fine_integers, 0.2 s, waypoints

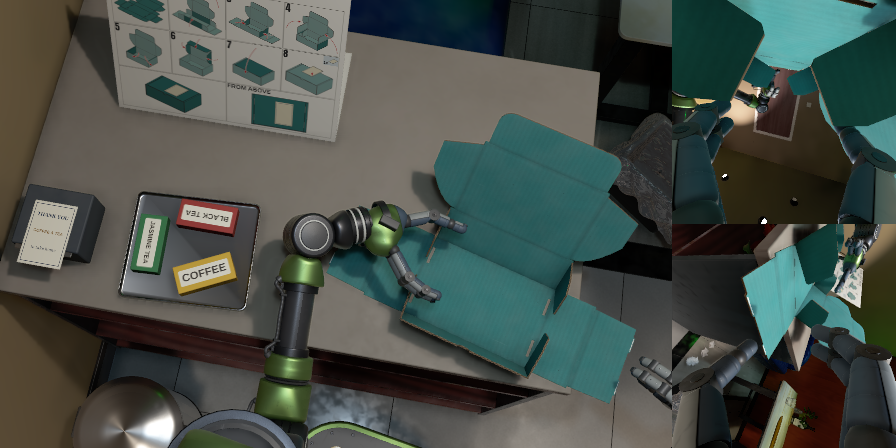R 440 -310 52, 40 83 -39, 3 41 91, 59, tips 0 -39 146, 12 38 147, -12 38 146. L 504 68 102, -9 -97 -21, 99 -8 -7, 114, tips 0 66 146, 12 -65 147, -12 -65 147. Base. Camera 134 137 1365, 28 9 -96, 33 -94 0
43951,-30963,5188,3560,23476,15087,5944,0,-3889,14550,1151,3750,14662,-1151,3779,14630,50351,6846,10240,14027,13726,-12109,11378,0,6609,14577,1152,-6487,14675,-1152,-6471,14679,0,0,0

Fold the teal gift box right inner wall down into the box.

43971,-30986,5168,3465,23435,15002,5940,0,-3917,14552,1151,3788,14665,-1152,3817,14633,50628,6979,9384,13830,13913,-11975,11495,0,6615,14572,1152,-6524,14666,-1151,-6507,14670,34,-7,-5
